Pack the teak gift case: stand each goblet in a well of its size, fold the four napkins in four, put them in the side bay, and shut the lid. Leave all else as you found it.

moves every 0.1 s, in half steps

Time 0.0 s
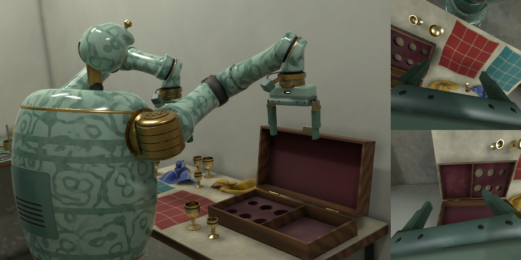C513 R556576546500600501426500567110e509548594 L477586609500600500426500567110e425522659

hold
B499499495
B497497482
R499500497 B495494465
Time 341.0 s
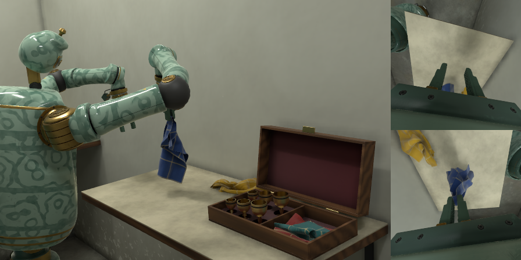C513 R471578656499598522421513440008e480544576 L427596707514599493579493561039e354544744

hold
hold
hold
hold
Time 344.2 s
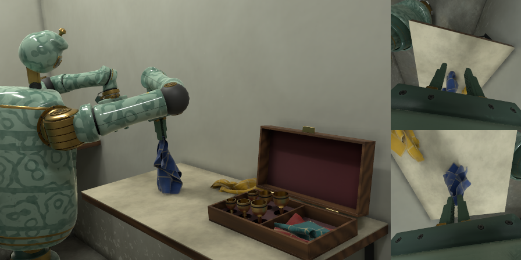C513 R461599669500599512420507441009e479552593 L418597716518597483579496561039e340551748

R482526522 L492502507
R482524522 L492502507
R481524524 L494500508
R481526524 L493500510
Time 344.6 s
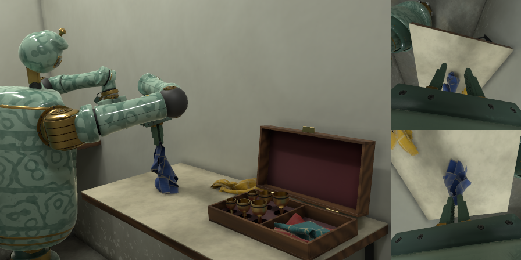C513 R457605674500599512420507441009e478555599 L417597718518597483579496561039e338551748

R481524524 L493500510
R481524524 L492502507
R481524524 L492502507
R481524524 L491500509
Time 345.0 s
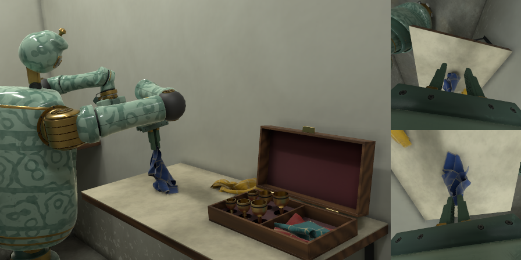C513 R453610680500599512420507441009e476558605 L415598720518597483579496561039e336552748

R478524525 L493500510
R480524526 L494500508
R481524524 L492502507
R481524524 L491502509
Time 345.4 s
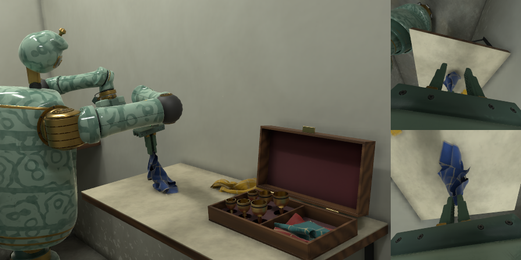C513 R449616685500599512420507441009e473561611 L414598722518597483579496561039e334553748

R479522523 L491502509
R481522524 L490502511
R481524524 L488502514
R481524524 L487502516
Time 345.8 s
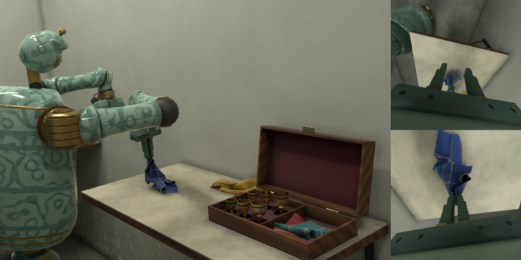C513 R445621691500599512420507441009e469565616 L412599725518597483579496561039e331554748

R482522522 L487502516
R484518519 L489502512
R489512512 L492502507
R494506508502500501500 L495500504
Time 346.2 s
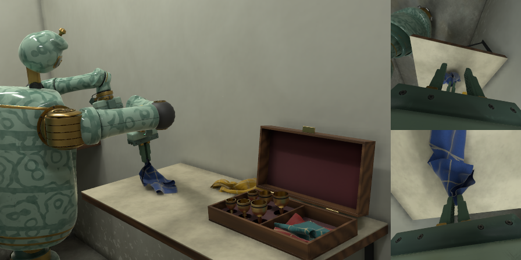C513 R442625695500599512420507441009e466567620 L410600728518597483579496561039e329554748

R496502503
hold
hold
R499502502
R497506505
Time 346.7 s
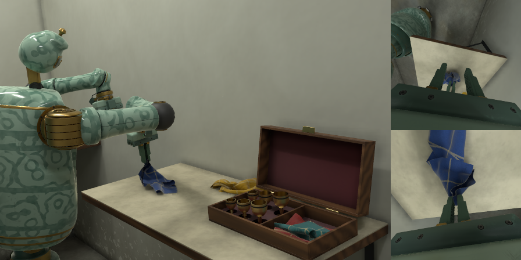C513 R441626695500599512420507441009e466568621 L409599728518597483579496561039e329554748

R494510508
R492514512
R491518513
R489520517500498500500
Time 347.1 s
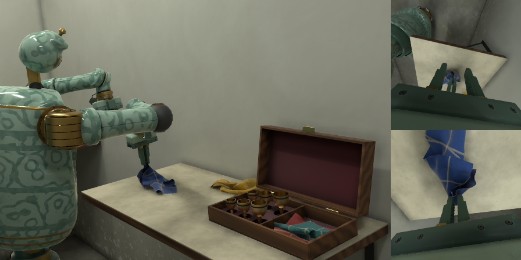C513 R440629698499599512420507441009e464570623 L409599728518597483579496561039e329554748

R488522519
R490522520
R491522518
R490522515
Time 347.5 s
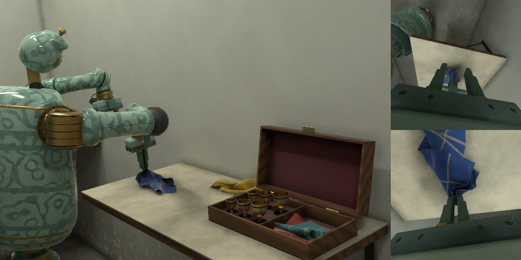C513 R438634702499599512420507440009e460573627 L409599728518597483579496561039e329554748

R493522514
R493520514
R493520514
R493520514
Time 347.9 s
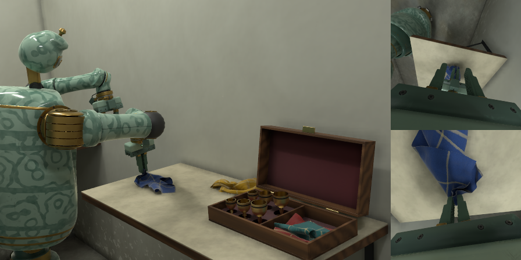C513 R436639705499599512420507440009e457576629 L409599728518597483579496561039e329554748

R493520514
R494518512502500501528
R496512507
hold
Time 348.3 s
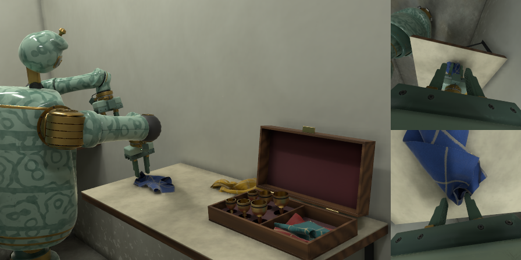C513 R435643708499599513420507440037e454579631 L409599728518597483579496561039e329554748

R500498500
R500496500500500500505
R501486498
R500476496
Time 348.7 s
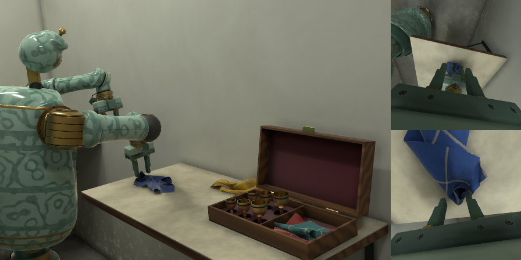C513 R435642708499599513420507440042e454579631 L409599728518597483579496561039e329554748

R501470494
R502468492500500500504
R501468494
R501468494
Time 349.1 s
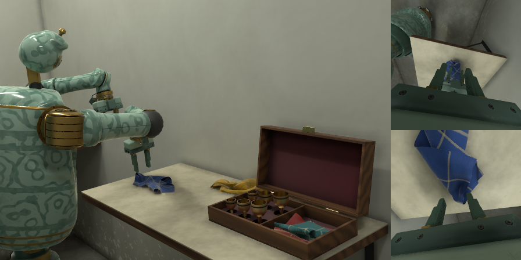C513 R436636707499599513420507440046e456575630 L409599728518597483579496561039e329554748

R501468494
R502468492500500500504
R503468490
R505468487
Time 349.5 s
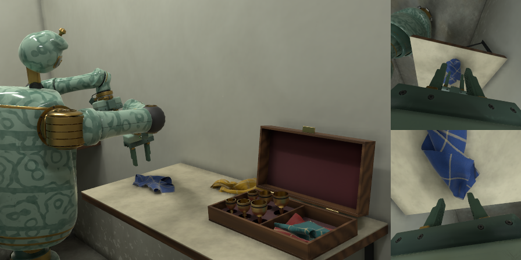C513 R436629705499599513420507440050e458571629 L409599728518597483579496561039e329554748

R514468473499500497500
R521468459499500497503
R527466451499500497500
R526468448496500498500
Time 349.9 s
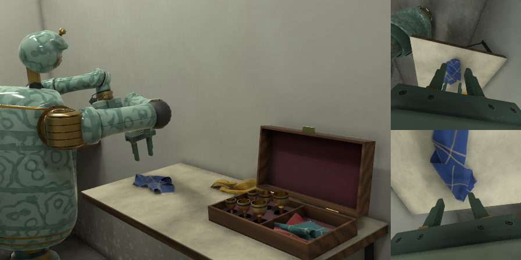C513 R440622698501599513420508440053e464566623 L409599728518597483579496561039e329554748

R525468450
R525470450497500496503
R528468449
R526470448
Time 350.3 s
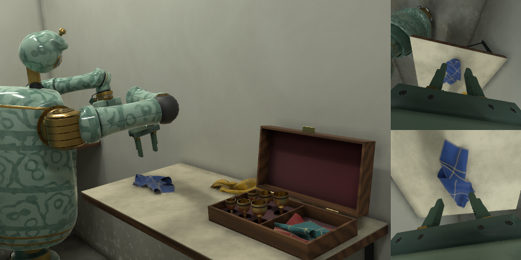C513 R446615687503599511420509440056e471561614 L409599728518597483579496561039e329554748

R528468449496502498500
R527470451497502496503
R525470450497500496500
R525470450
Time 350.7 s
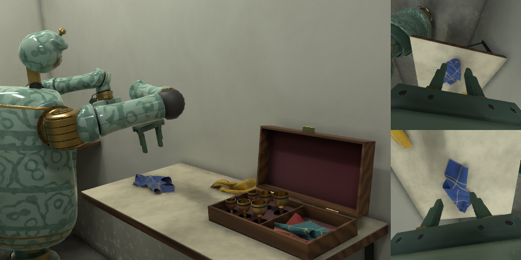C513 R452609677505599510420510440059e476556604 L409599728518597483579496561039e329554748

R524472454498500499500
R522476462498500499500
R514482473
R508488484498500499500
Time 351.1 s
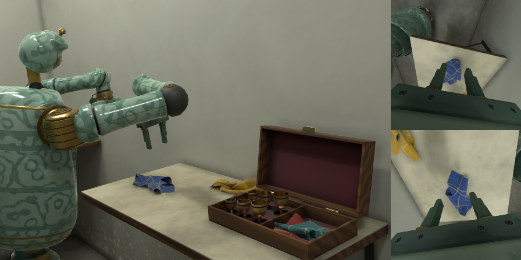C513 R456604669505599510421510440059e478552595 L409599728518597483579496561039e329554748

R504494493
hold
hold
hold
R498502499500504500500
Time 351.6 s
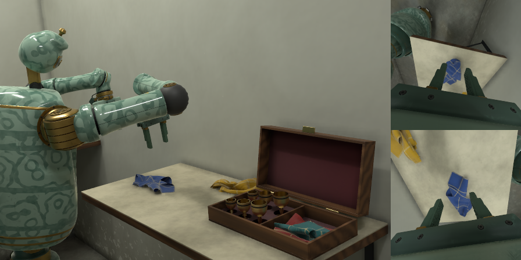C513 R457603668506599509421510440059e478552595 L409599728518597483579496561039e329554748

R500506500500508500500e500508504
R502512501500516500500
R502518501500522500497
R502522501501528503500
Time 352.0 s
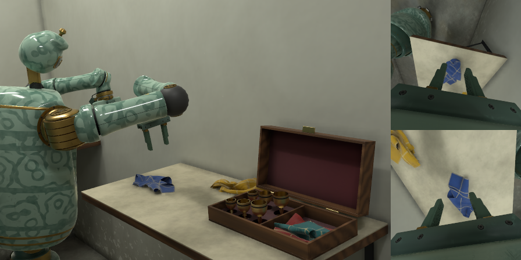C513 R457606668507599508415510449056e478553596 L410599728518597483579496561039e329555748

R502524501501532503500
R504526502501534503500
R504526502499534502497
R504526502499532502500
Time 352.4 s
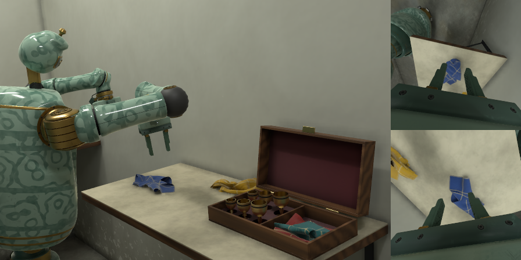C513 R458612668506600506404508471053e478554597 L410599728518597483579496561039e329555748

R504526502501532503500
R504526502501534503500
R504526502501534503496
R502526501501532503500
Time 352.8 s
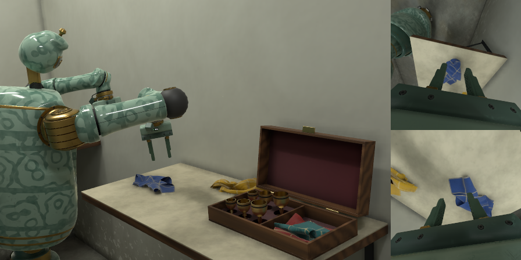C513 R459617669506600504400506496049e478555598 L410599728518597483579496561039e329555748

R502526501501532503500
R504526502501532503500
R503526504501534503496
R502526501499534502500
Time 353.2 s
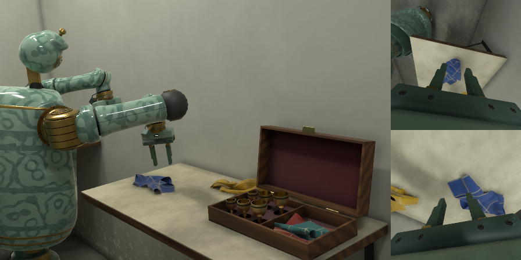C513 R460623670505600503402504520045e478557600 L409599728518597483579496561039e329555748

R502526501501532503500
R504526502501532503500
R504526502501534503496
R504526502501534503500
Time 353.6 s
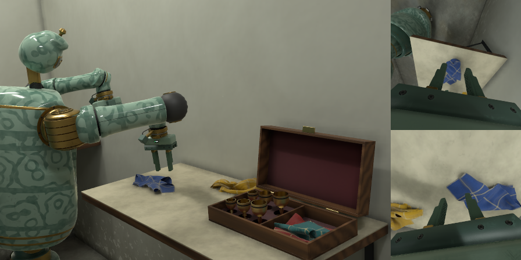C513 R461629670503600501410502544041e477559601 L410599728518597483579496561039e329555748

R501526503501532503500
R501524503499532502500
R502526501499532502497
R502526501501526503500
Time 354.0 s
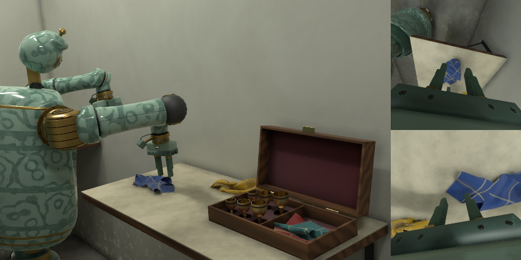C513 R461635671502600500423502564038e476561603 L409599728518597483579496561039e329555748

R502526501501518503500
R500526500500510500500
R500526500500504500500
R500524500
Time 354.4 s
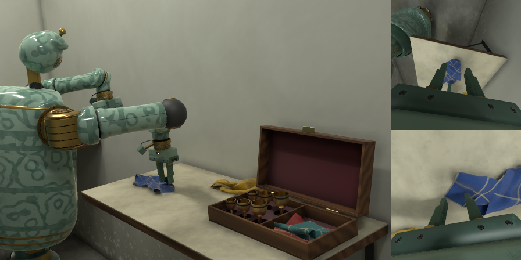C513 R461641671501600499430501571038e476564604 L409599728518597483579496561039e329555748

R500524500
R500522500
R498518499
R498512499
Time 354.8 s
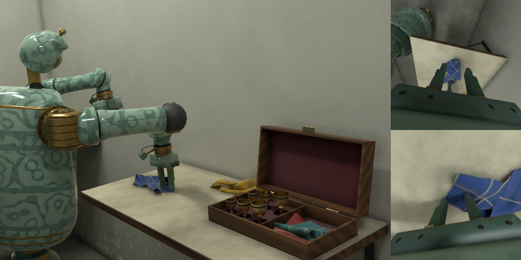C513 R461646671500600499430501571038e476568604 L409599728518597483579496561039e329555748

R500508500
hold
hold
hold
R499502497
